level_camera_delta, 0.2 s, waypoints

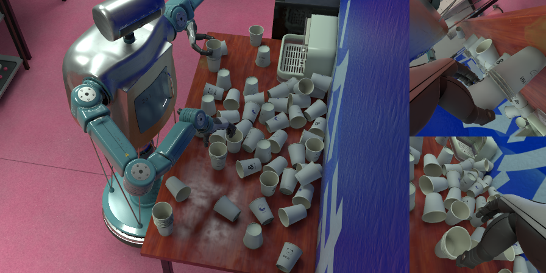R 8 1447 1141, 0 100 1, 86 0 50, 83, tips 15 -3 124, 22 95 125, 4 95 125. L -7 1484 1687, 93 20 -31, 33 -10 94, 57, tips 15 -11 125, 21 -84 126, 4 -83 125. Base. Camera 1614, -2 78 62, 100 3 0

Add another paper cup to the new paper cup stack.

R500500500500500500499t500501500i500500500m500500500 L500513500500500500496t500497500i500501500m500501500 B500500500
